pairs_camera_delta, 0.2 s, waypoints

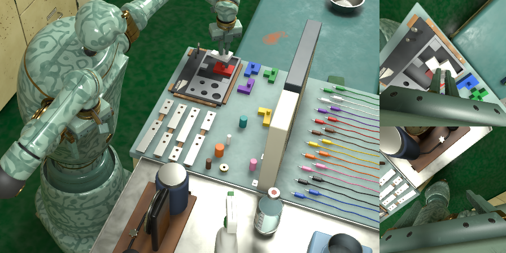R -258 39 1406, -3 65 76, -68 54 -49, 110. L 125 -278 1947, -2 66 75, 97 -17 17, 11. Base. Camera 1359, 2 -66 -75

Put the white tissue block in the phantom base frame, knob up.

R: position x=+0 y=+0 z=+0 | L: position x=-16 y=-11 z=+12 rotation rx=+0.5 ry=-6.2 rz=-6.7 grip=-11 | base forward=+0 left=+0 turn_left=+0.0
